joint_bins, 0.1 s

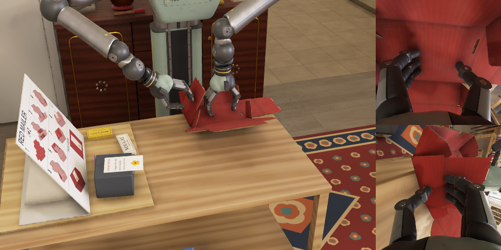R joints 87 59 -115 111 -26 21 54, 466 -103 68, 0 76 -65, -1 65 76, 27, tips 0 -23 145, 23 21 146, 0 22 146, -23 21 147. L joints 97 13 -118 99 -63 3 86, 477 37 20, 0 -1 -100, -1 100 -1, 72, tips 0 46 145, 23 -44 146, 0 -44 146, -23 -45 147. Torso joints 687. Base. Camera 2059 -470 934, -84 20 -51, 24 97 -2

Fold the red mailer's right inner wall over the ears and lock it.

118 133 130 121 141 145 123 55 128 128 128 128 128 128 128 128 128 128 128 128 128 128 128 128 128 128 128 116 128 128 128 128 128 128 128 128 128 128 129 128 128 128 128 128
